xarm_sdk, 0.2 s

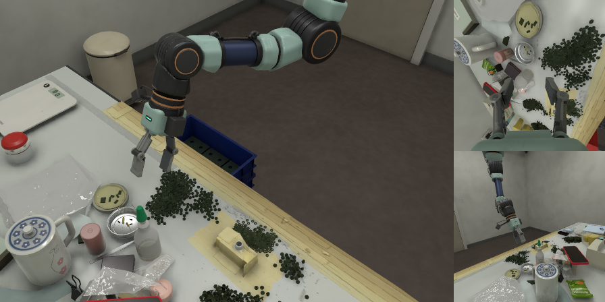R 79 -502 144, 22 -39 -89, -27 85 -44, 60. Base. Camera 647 -597 739, -65 30 -70, 41 91 1
arm.set_servo_cartesian([79.3, -501.6, 143.6, -153.5, 4.6, -159.9])
arm.set_gripper_position(536)
base.move(0.0, 0.0, 0.0)

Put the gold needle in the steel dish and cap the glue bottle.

finish()
